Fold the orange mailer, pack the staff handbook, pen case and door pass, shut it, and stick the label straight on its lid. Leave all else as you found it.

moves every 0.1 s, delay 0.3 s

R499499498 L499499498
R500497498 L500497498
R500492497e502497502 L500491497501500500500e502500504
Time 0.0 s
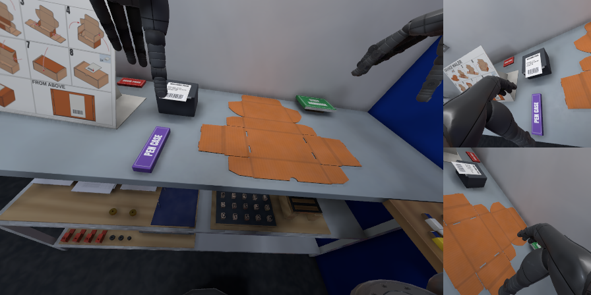C545 R584519323500600500458500591096t515488623i521606624m504606625r487607622l472604602e626518250 L476526309500600499543499410096t515512623i521394624m504394625r487393622l472396602e424500243 E474527

R501485496501500500500e504492502 L501485497e502497505
R501480496e505485500 L501480496e503492504
R500477497501500500500e504478499 L500477496e505488502
R499473498e503474499 L499473497e506486501
R499471498e502471498 L499472499501500500500e508484501
R500474499e503473497 L500475499e507483499
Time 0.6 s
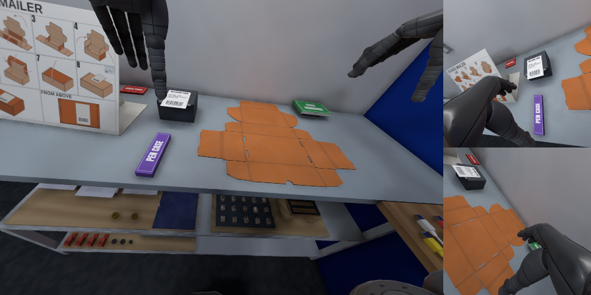C543 R582520326500600501457499590096t515488623i521606624m504606625r487607622l472604602e626519254 L474526312500600500543500410096t515512623i521394624m504394625r487393622l472396602e422504247 E474527

R500476499e503474497 L499476499e507483498
R499478499e503476497 L499478499e506483498
R499478499e503476496 L499479499e506483498
R499478499e503475496 L500478499500500500500e507482498
R499476499e502474496 L499476499e507481498
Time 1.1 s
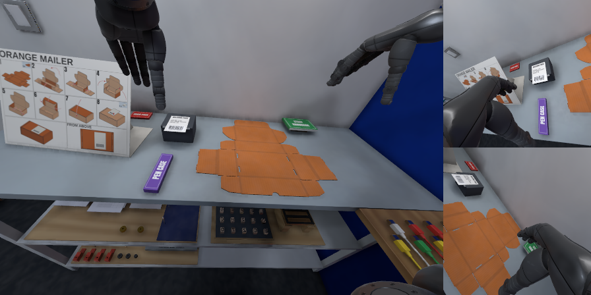C539 R576524337500600501456499590096t515488623i521606624m504606625r487607622l472604602e621522265 L468530322500600501544501410096t515512623i521394624m504394625r487393622l472396602e420513256 E474527

R499477499e502475497 L499478499e506482498
R499478499e502476497 L499479499e506483498
R499479499e502477497 L499480499e506483498
R499480499e502478497 L499480499e505484498
R499479500e501477498 L499480499e506484499
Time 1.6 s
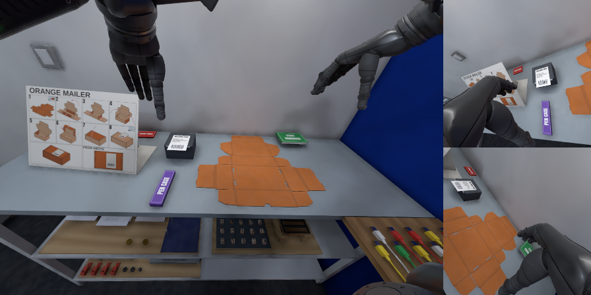C535 R572527345500600501456499590096t515488623i521606624m504606625r487607622l472604602e618522271 L465533330500600501544501410096t515512623i521394624m504394625r487393622l472396602e419517262 E474527

R499479500e501477498 L499480499500500500500e506484499
R499479499e501478498 L499481500e506485500
R499479499e501478499 L499480500e506485500
R498479500e501477499 L498479500e506484500
R498478500e501477500 L498479500e506484500
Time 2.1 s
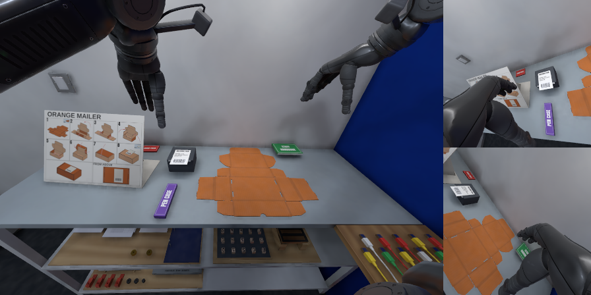C533 R569529352500600501456499590096t515488623i521606624m504606625r487607622l472604602e616522276 L461536336500600500544501410096t515512623i521394624m504394625r487393622l472396602e418522267 E474527

R498477500500500500500e500476500 L498478500e507484501
R499479500e500478500 L498479500499500500500e507486502
R499482500e501481500 L499483500e506489503
R499485500e503484501 L499486500e504491503
R499491500e503490502 L499491499e502497504
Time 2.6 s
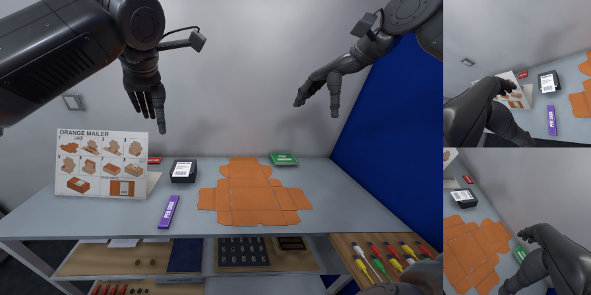C531 R566531357500600500456499590096t515488623i521606624m504606625r487607622l472604602e613522280 L458538342500600500544500410096t515512623i521394624m504394625r487393622l472396602e418527272 E474527

R498496500500500500500e501496502 L498496499e502502504
Re500500502
L499499499
R500497498500500500500
hold
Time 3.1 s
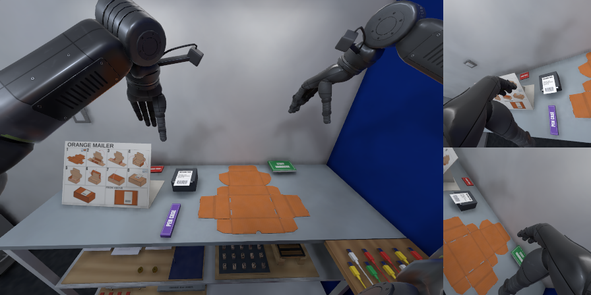C530 R565535360500600500456500590096t515488623i521606624m504606625r487607622l472604602e613525283 L457541344500600499544500410096t515512623i521394624m504394625r487393622l472396602e417534276 E474527

hold
E492502
E470507
E437515
E403523
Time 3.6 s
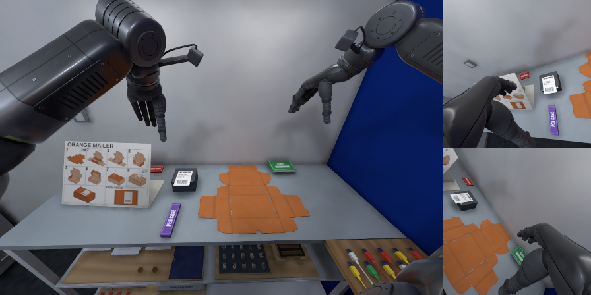C530 R565534360500600500456500590096t515488623i521606624m504606625r487607622l472604602e613525283 L457541344499600499544500410096t515512623i521394624m504394625r487393622l472396602e418533276 E474527

E377529
E364531
E367531
E385527
E416520
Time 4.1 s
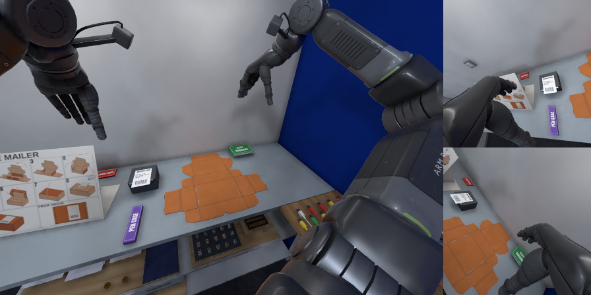C535 R505532376500600500423500564096t515488623i521606624m504606625r487607622l472604602e580523325 L412539318500600499577500436096t515512623i521394624m504394625r487393622l472396602e405531239 E450533

hold
hold
hold
hold
hold
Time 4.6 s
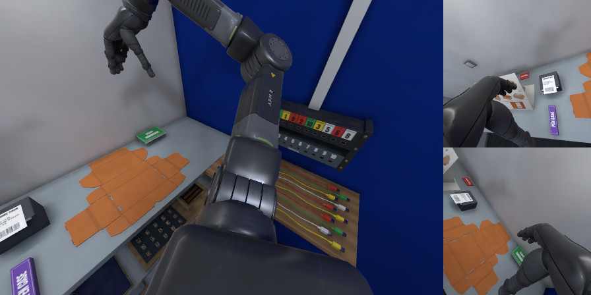C541 R432530362500600500402500519096t515488623i521606624m504606625r487607622l472604602e522521353 L379537266500600499598500481096t515512623i521394624m504394625r487393622l472396602e410529193 E421540

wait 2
B500499498
B500495488
B499489473
B499483457
L503499503500500500500 B499478445
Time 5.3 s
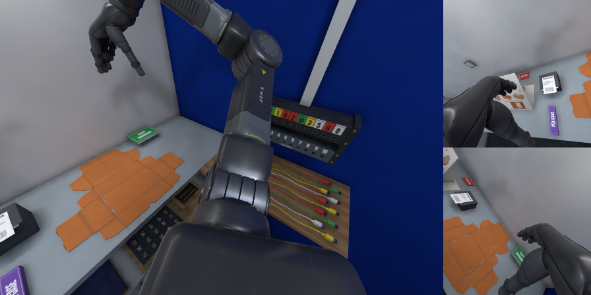C541 R430530361500600500402500518096t515488623i521606624m504606625r487607622l472604602e522521354 L379537264500600499598500483096t515512623i521394624m504394625r487393622l472396602e411529193 E420540

B498474435
B497472429
B497472428
B498474432
B498476439
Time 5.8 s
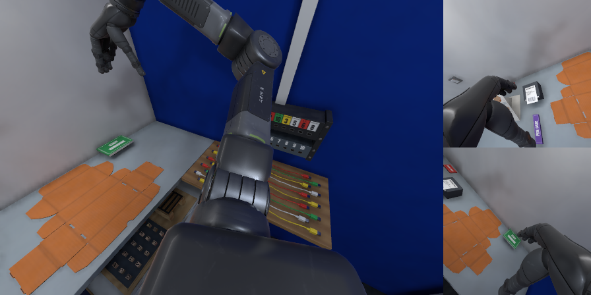C541 R430530361500600500402500518096t515488623i521606624m504606625r487607622l472604602e525521354 L379537265501600499598499483096t515512623i521394624m504394625r487393622l472396602e411529196 E420540

B498480448
B499486462
B500492477
R499498496
R498498496
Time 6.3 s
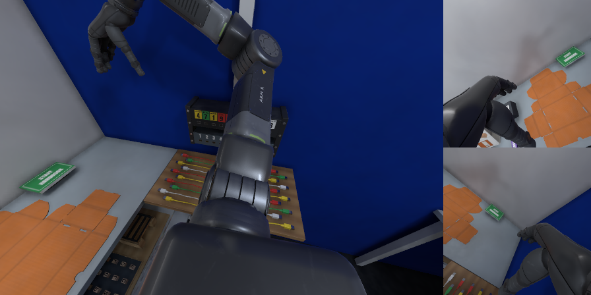C541 R430530360500600499402500518096t515488623i521606624m504606625r487607622l472604602e522520353 L379537264500600499598499483096t515512623i521394624m504394625r487393622l472396602e410529192 E420540

hold
L500499500
hold
hold
hold
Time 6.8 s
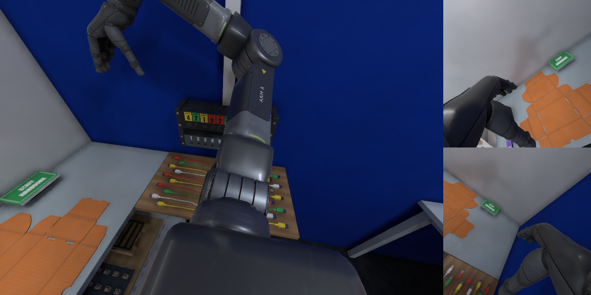C541 R430529360500600500402500518096t515488623i521606624m504606625r487607622l472604602e521520354 L379537264501600500598499483096t515512623i521394624m504394625r487393622l472396602e411529192 E420540

hold
hold
R500499498 E503500
E520502
E546504
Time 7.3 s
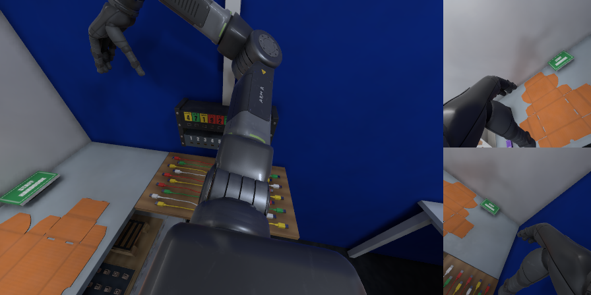C541 R430530360500600500402500518096t515488623i521606624m504606625r487607622l472604602e520521353 L379536264500600500598499483096t515512623i521394624m504394625r487393622l472396602e411529192 E420540

E579506
E609509
E635511
E652513
E660513
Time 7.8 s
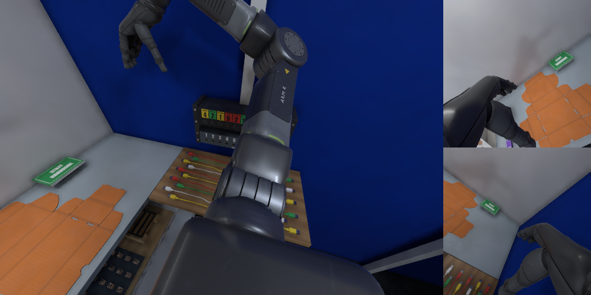C542 R459529372500600500407500538096t515488623i521606624m504606625r487607622l472604602e546520346 L389536288500600499593499463096t515512623i521394624m504394625r487393622l472396602e405528211 E432541

L500499499 E659513
E649512
E631511
E604509
E570506
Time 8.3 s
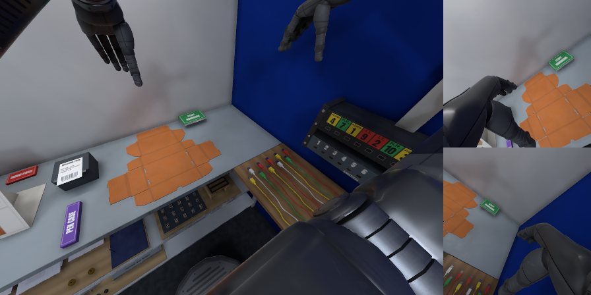C547 R575527356500600500463500593096t515488623i521606624m504606625r487607622l472604602e617518276 L466534349500600499537499407096t515512623i521394624m504394625r487393622l472396602e422526284 E478545

hold
hold
hold
hold
hold
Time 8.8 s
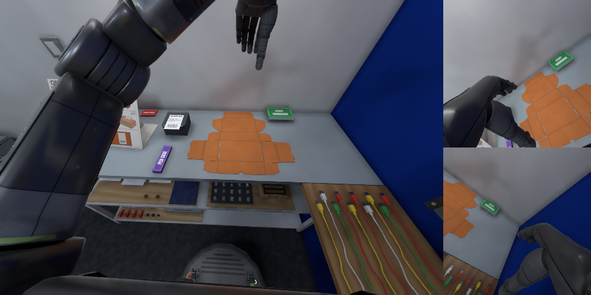C549 R624527310500600500507500600096t515488623i521606624m504606625r487607622l472604602e626518219 L523533351500600499493499400096t515512623i521394624m504394625r487393622l472396602e454526312 E504547

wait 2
Rt504502501i500502499
Rt531521502i501510496m500507499r500502499
Rt555551491i503526485m500518496r499512496l498504498
Rt556579471i505534477m500532489r497520491l494509493
Rt522590454i505529477m500537480r496533480l490515487
Rt491570459m501525485r496525482l490516485
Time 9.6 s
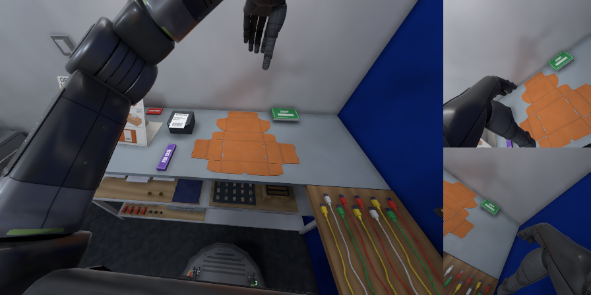C549 R625527309500600500508500600096t532497625i521609623m504610625r487608621l472604602e626518218 L524533351500600499492499400096t515512623i521394624m504394625r487393622l472396602e455525312 E505547

Ri501506493m501512491l493511488
Rt488513493i501500500m500504496r499502497l497503496
Rt492501503i501493507m500482512r500495504l499500500
Rt491491512i502483516m500426517r503452519l501484512
Rt484485516i502476518m501394483r506408496l510440514
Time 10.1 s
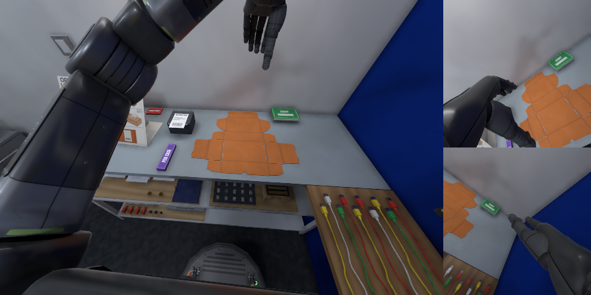C549 R625527309500600500508500600032t563599577i527643598m505650606r483640603l461621588e626518218 L524533351500600499492499400096t515512623i521394624m504394625r487393622l472396602e455525312 E505547

Rt476482513i501476515m501414447r506407457l517418483
Rt480487507i500483509m501459445r504446438l515436456
Rt487494501i500493502r501486457l509474455
Rt496497500i500499499m500499493l504498478
Rt500498500i500500499m500501495r500501494
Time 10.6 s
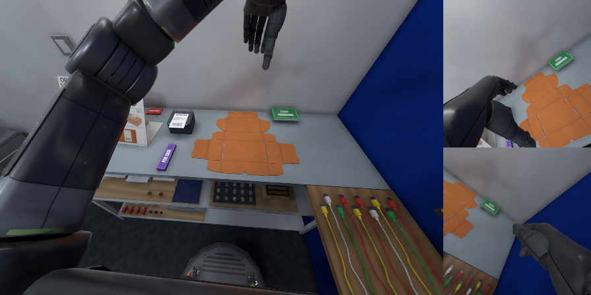C549 R625527309500600500508500600000t540584594i529614621m505541583r489540589l471547592e626518218 L524533351500600499492499400096t515512623i521394624m504394625r487393622l472396602e455525312 E505547

Rt500499500i501503498r500501496l500501496 Lt503498501i500498499
Rt500499501i501503498m500501497l500501497 Lt530479502i501490496m500493499r500498499
Rt500499500l500500498 Lt556449491i503474485m500482496r499488496l498497498
Rl500500499 Lt556421471i505467477m500468489r497480491l494491493
Lt523410454i505471477m500463480r496468480l490485487
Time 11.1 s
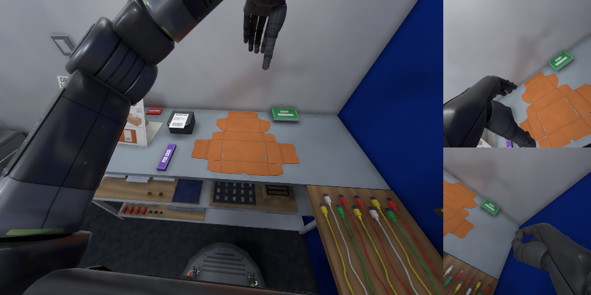C549 R625527309500600500508500600000t533579595i528606624m505540565r490538559l478538555e626518218 L524533351500600499492499400096t522508624i521394624m504393625r487393621l472396602e455525312 E505547

Lt490430459m500475485r496475482l490482483
Lt479461477i501492491m500488491l493488488
Lt486486493i500499499m501496496r499499499l497497497
Lt493499503i501507507m500517512r500511509l499500500
Lt491509512i502520517m501574517r503546521l502522515
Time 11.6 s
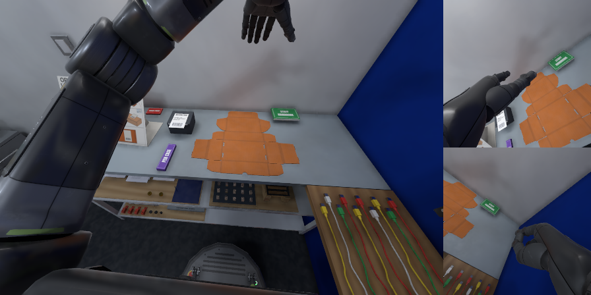C549 R625527309500600500508500600000t533578595i528605624m505540564r490537559l478538554e626518218 L524533351500600499492499400037t569406580i527358599m504351607r483359602l462381590e455525312 E505547

Lt484516516i502525518m501606483r506591500l510563512
Lt476519513i501524515m501587447r507592455l517582481
Lt481514509m501541445r505557438l514561454
Lt489505500i500508504l509523455
Lt497502499
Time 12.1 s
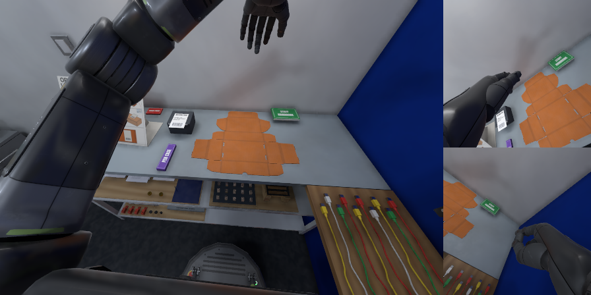C549 R625527309500600500508500600000t533578595i528605624m505540564r490537559l478538554e626518218 L524533351500600499492499400000t548411591i528379616m505442612r487428618l467421605e455526312 E505547

Lt500502500m500499495r500499496l501498494
Lm500499495l500499497 B500503500
Lt500502501 B500514500
Lt500501500l500500499 B500530500
Lt499501500 B500544500
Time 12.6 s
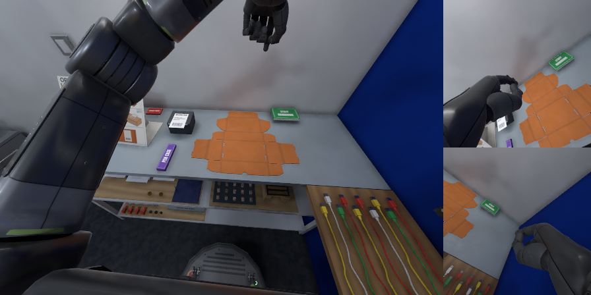C549 R625527309500600500508500600000t533578595i528605624m505540564r490537559l478538554e625518218 L524533351500600499492499400000t534420594i528390621m506460566r490462559l478463556e455525312 E505547

B500553500
B499555500
B499551500
B500538500
B500522500
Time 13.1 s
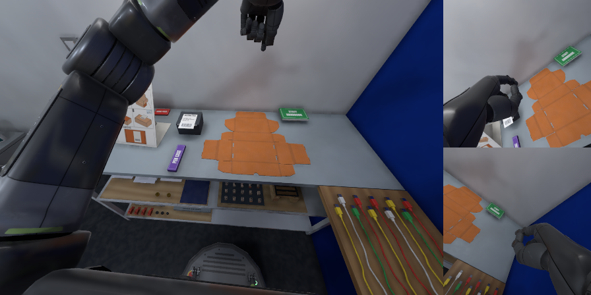C549 R623526309500600500508500600000t533578595i528605624m505540564r490537559l478538554e622517218 L522533351500600499492499400000t533422595i528390621m506460564r490462559l478462555e450526313 E505547

hold
hold
hold
hold
hold
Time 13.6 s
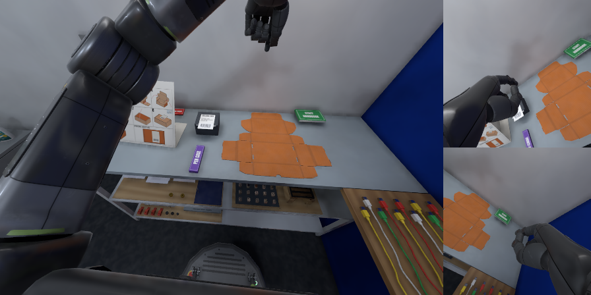C549 R626526309500600500509500600000t533578595i528605624m505540564r490537559l478538554e628518218 L525533351500600499492499400000t533422595i528390621m506460564r490462559l478462555e458525312 E505547

hold
hold
hold
hold
hold
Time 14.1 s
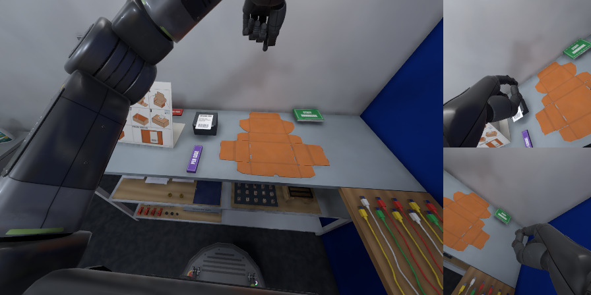C549 R624526309500600500508500600000t533578595i528605624m505540564r490537559l478538554e626517218 L524533351500600499492499400000t533422595i528390621m506460564r490462559l478462555e455526312 E505547

hold
R496499500500500500500
R497504499499500502500
R498512499499499506500
R498521499498498510500
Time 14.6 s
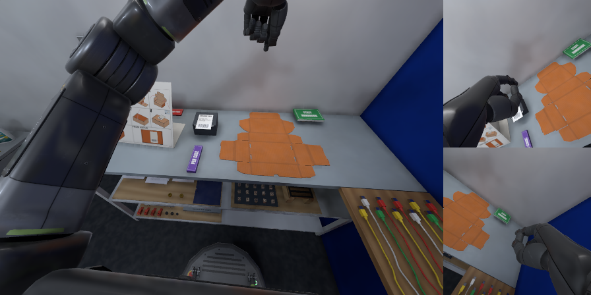C549 R624527309500600500508500600000t533578595i528605624m505540564r490537559l478538554e625518218 L524533351500600500492499400000t533422595i528390621m506460564r490462559l478462555e455525312 E505547

R496529499497498513500e510523501
R491535499496497517500e511528502
R485540500495495520500e512534504
R479544501494494523500e513542508
R480546503495493522500e512548511
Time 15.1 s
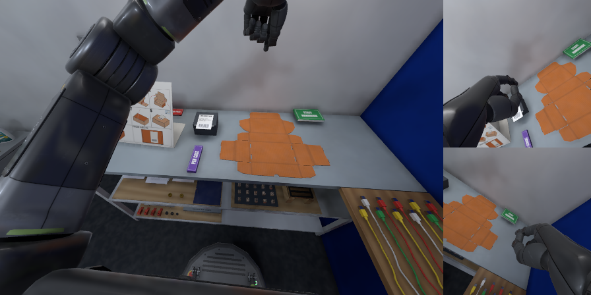C549 R623537308484599496506505600000t533578595i528605624m505540564r490537559l478538554e630527218 L524533351500600499492499400000t533422595i528390621m506460564r490462559l478462555e455525312 E505547

R490546509500491515500e509550512
R497549516505489509500
R495552522507488507500e502555521
R485553527508486506500e498554528
R474551532509484505500e493552533
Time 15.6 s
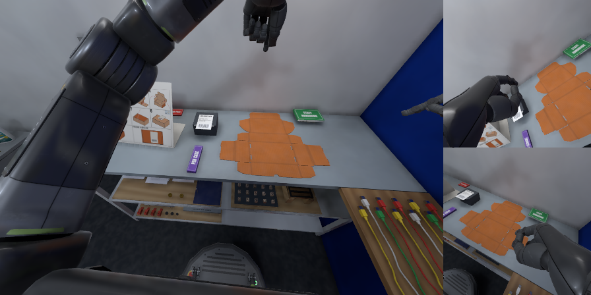C549 R615560311454588487490509599000t533578595i528605624m505540564r490537559l478538554e635552224 L524534351500600499492499400000t533422595i528390621m506460564r490462559l478462555e455526312 E505547

R466550536510483502500e488549537
R462548540513483499500e483545540
R458545544515482496500e479539543
R453539544516482494500e476532544
R447533542516481492500e474526544
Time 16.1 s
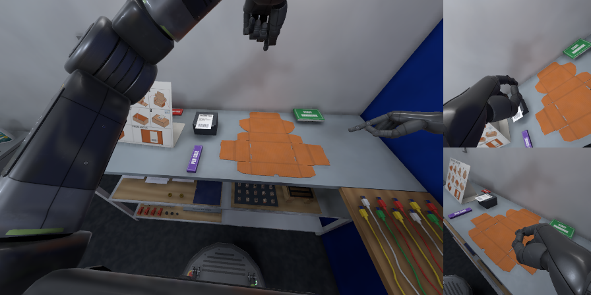C549 R604587327450586487463492592000t533578595i528605624m505540564r490537559l478538554e630578242 L524533351500600499492499400000t533422595i528390621m506460564r490462559l478462555e455525312 E505547

R444527538516481491500e472521542
R444520534515482492500e472515540
R446514529514483492500e473510536
R450510525514485492500e474507532
R456506520512487493500e477504526
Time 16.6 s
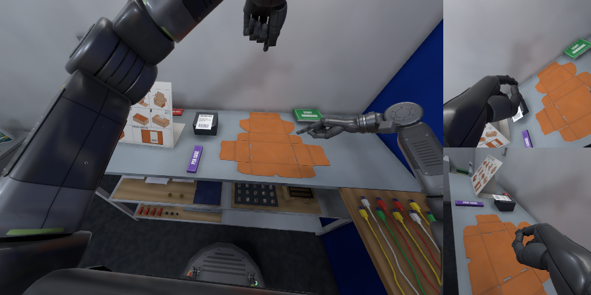C549 R579606349464593496432476570000t533578595i528605624m505540564r490537559l478538554e617591264 L524533351500600499492499400000t533422595i528390621m506460564r490462559l478462555e455525312 E505547

R463503515510489494500e481501521
R471501511508491495500
R480500507506494497500
R490499502
hold
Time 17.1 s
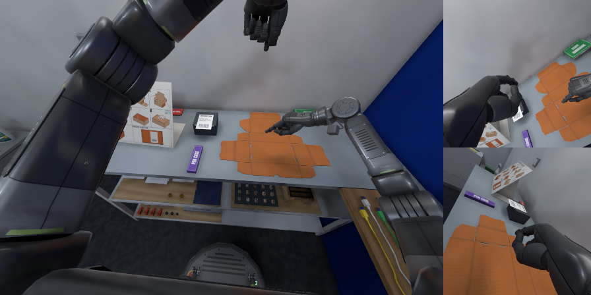C549 R556611361475596508414474545000t533578595i528605624m505540564r490537559l478538554e606592277 L524533350500600499492499400000t533422595i528390621m506460564r490462559l478462555e455525312 E505547

hold
hold
hold
hold
hold
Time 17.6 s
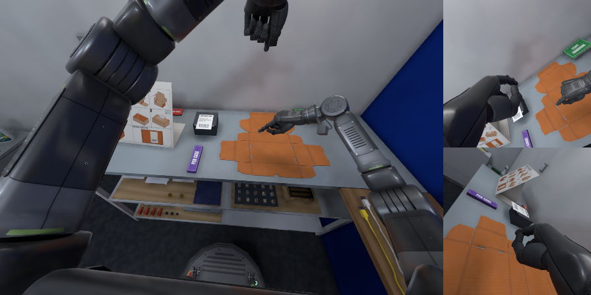C549 R553611362476597511413474541000t533578595i528605624m505540564r490537559l478538554e604593279 L524533350500600499492499400000t533422595i528390621m506460564r490462559l478462555e455525312 E505547

R499498499
R498497498
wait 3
B500497500
B500488501
B500475501
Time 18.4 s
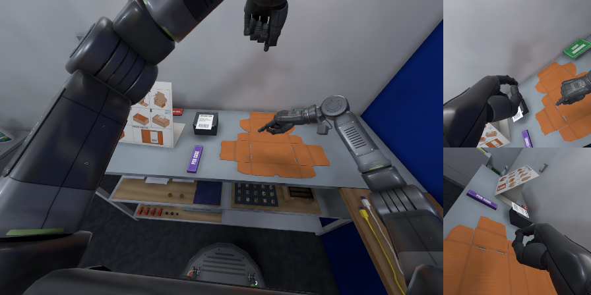C549 R553611362476597511413474541000t533578595i528605624m505540564r490537559l478538554e605593278 L524533350500600499492499400000t533422595i528390621m506460564r490462559l478462555e455525312 E505547

B499462502
B499454502
B500450502
B500452502
B499459502
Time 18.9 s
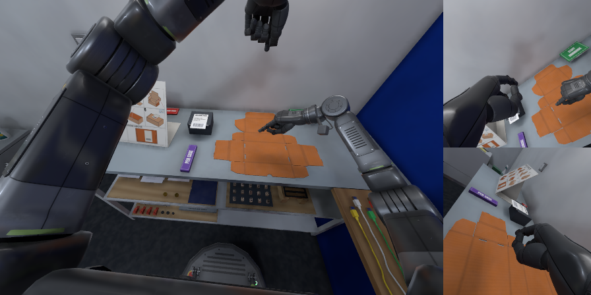C549 R554611362477597511413474541000t533578595i528605624m505540564r490537559l478538554e606593278 L525533350500600499492499400000t533422595i528390621m506460564r490462559l478462555e457525311 E505547

B499471501
B500485501
hold
hold
hold
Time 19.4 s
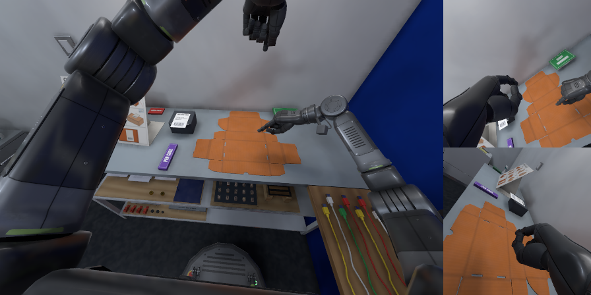C549 R551611362476596511413474541000t533578595i528605624m505540564r490537559l478538554e602593279 L523533350499600500492499400000t533422595i528390621m506460564r490462559l478462555e452526312 E505547

hold
hold
hold
hold
hold
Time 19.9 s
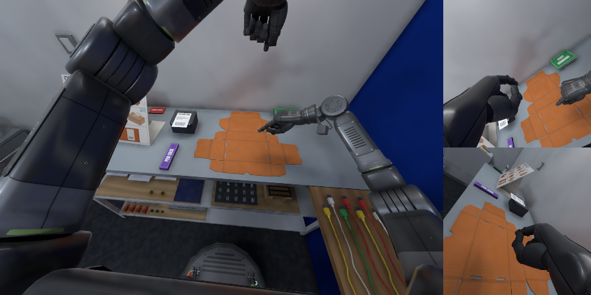C549 R553611362476597511413474541000t533578595i528605624m505540564r490537559l478538554e605593278 L525533350500600499492499400000t533422595i528390621m506460564r490462559l478462555e456525312 E505547

hold
hold
R492515501500497500500 L495512489e487504503
R484532504500494500500 L490527478e475507506
R476542512500493500500 L486540474e471515508
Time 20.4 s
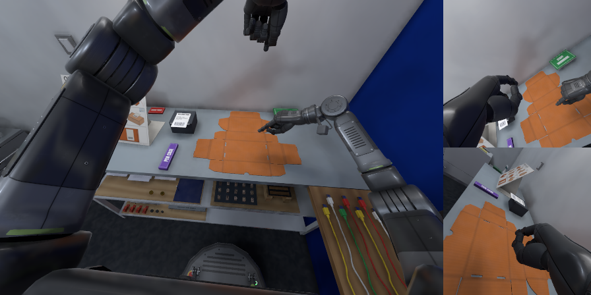C549 R553611362476597511413474541000t533578595i528605624m505540564r490537559l478538554e605593278 L524533350500600499492499400000t533422595i528390621m506460564r490462559l478462555e456525312 E505547

R473541520501493499500 L487547473e476524509
R474541524501494499500 L490551473
R479539524501495500500 L492550473501501499500
R488535515500497500500 L492551473506504498500
R495527505 L491551473511507497500
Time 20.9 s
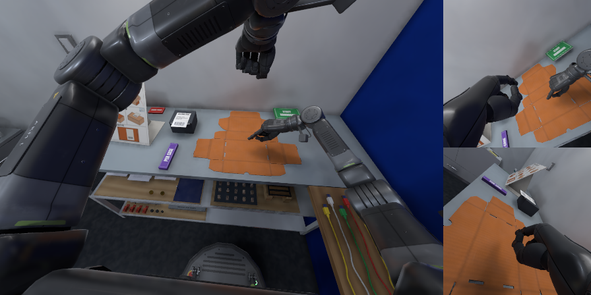C549 R542630370475597508408474531000t533578595i528605624m505540564r490537559l478538554e592597286 L519554338500600500492500400000t533422595i528390621m506460564r490462559l478462555e444534316 E505547

R499521499 L491551473513508496500e478531502
R500517498 L492552472514509496500e482529500
R500518498i500503498 L492554473514509496500e485531499
R499519497i500502498 L492554476513509496500e488533498
R498518494i500500498 L492554479513509495500e489535497
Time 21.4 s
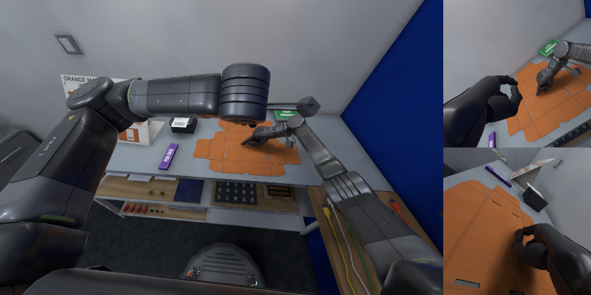C549 R539643374474596508408472528000t533578595i529609623m505540564r490537559l478538554e582598291 L516581326506598518481519404000t533422595i528390621m506460564r490462559l478462555e433551318 E505547

R499515488i500491501 L492553480514509495500e492535496
R501512480i501492501 L493555479514509495500e495537494
R503510473i502490502 L494555479515509495500e498538492
R504510474t500497503i502487504 L495554480515509495500
R504509479i502485505 L496555482514509496500e490549483
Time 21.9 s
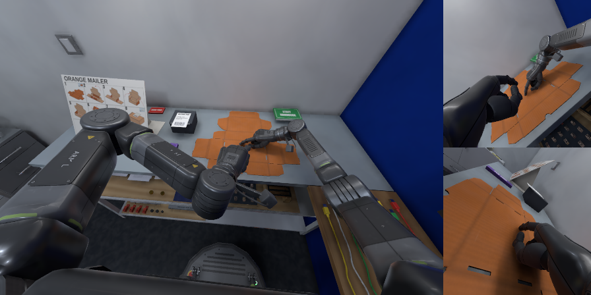C549 R539646371472595509409470529000t532580592i526619616m505540564r490537559l478538554e585601287 L513610315519590540469544416000t533422595i528390621m506460564r490462559l478462555e429569316 E505547

R503509486t500495505i502481506 L497556485512508497500e482556473
Ri503484507 L497554488509506497500e479555468
Rt501495505i503484507 L498533493505503498500e486533478
Rt501495505i503484507 L499512497
Rt501495505i503482507
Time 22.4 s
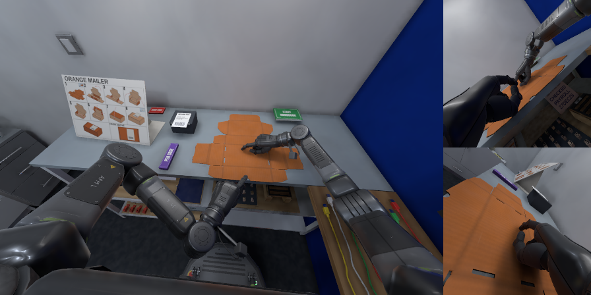C549 R540646364472596509409471529000t532579592i527618616m505540564r490537559l478538554e591605281 L511638307531578555462563432000t533422595i528390621m506460564r490462559l478462555e423595306 E505547

Rt501496505i503482507
Rt500496505i503479507
Ri502479508
Ri502479508 L500499501
Ri502479508 L501498502
hold
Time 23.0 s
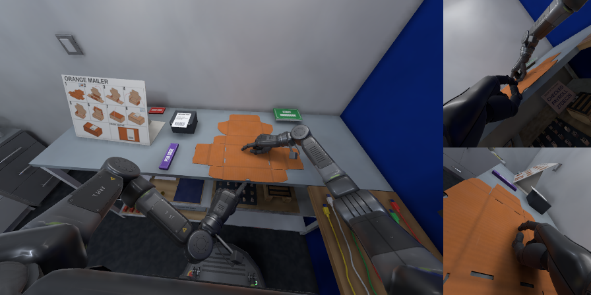C549 R540645364472595509409470529000t533578595i529616618m505540564r490537559l478538554e591605281 L511641307532577556462564434000t533422595i528390621m506460564r490462559l478462555e422598304 E505547

hold
Rt500498502i502479507
Ri502478507
Rt499499501i502477507
R502513493i501476507 L499508501
R501513491i501475507 L496523502500499500500
R501513489t500499500i501474507 L495531504e493517486
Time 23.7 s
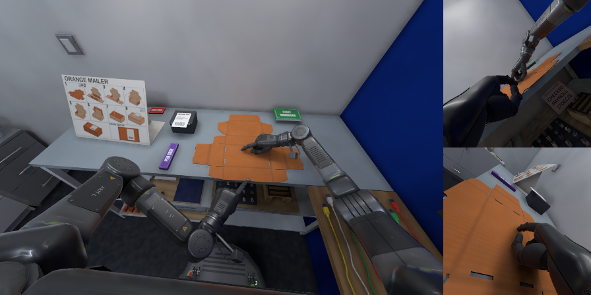C549 R540645365471595509409469529000t533577596i529615619m505540564r490537559l478538554e591605281 L511641307532576556462564434000t533422595i528390621m506460564r490462559l478462555e422597304 E505547

R501513488i501473507 L497527505e492515486
R502513490t501500500i501472507 L498517504500501500500
Rt500501500i500472507
Rt500502499i500471507
Ri500470507
